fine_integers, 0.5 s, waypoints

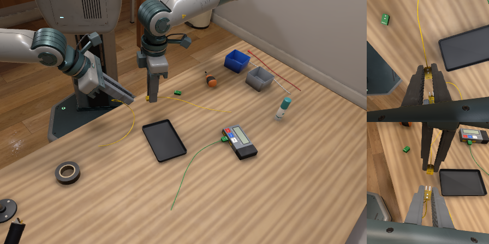R 513 138 99, -7 68 -73, 100 10 0, 15. L 505 214 93, 0 0 -100, 99 10 0, 16. Camera 1138 111 686, -64 22 -74, 20 97 12
51262,13815,9940,-16822,-18562,-6575,1496,50490,21410,9335,-21057,-23310,7,1557

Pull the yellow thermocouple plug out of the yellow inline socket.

51270,13794,9937,-16816,-18571,-6599,96,50559,21395,3093,-22731,-21656,41,127
